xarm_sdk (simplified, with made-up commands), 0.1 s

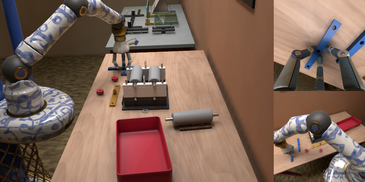R 229 556 19, -1 8 -100, 34 -94 -8, 23, tips 0 -19 150, 16 12 146, -16 12 146. Base. Camera 934 -811 627, -38 81 -44, 92 39 -6
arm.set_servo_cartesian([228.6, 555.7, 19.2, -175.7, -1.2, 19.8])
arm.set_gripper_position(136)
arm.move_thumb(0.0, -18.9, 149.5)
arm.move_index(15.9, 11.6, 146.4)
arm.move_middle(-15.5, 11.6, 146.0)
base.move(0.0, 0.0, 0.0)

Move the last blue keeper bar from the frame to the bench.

arm.set_servo_cartesian([228.8, 555.3, 17.1, -175.8, -1.0, 19.8])
arm.set_gripper_position(150)
arm.move_thumb(0.0, -21.3, 149.5)
arm.move_index(17.8, 11.0, 146.4)
arm.move_middle(-17.4, 11.1, 146.0)
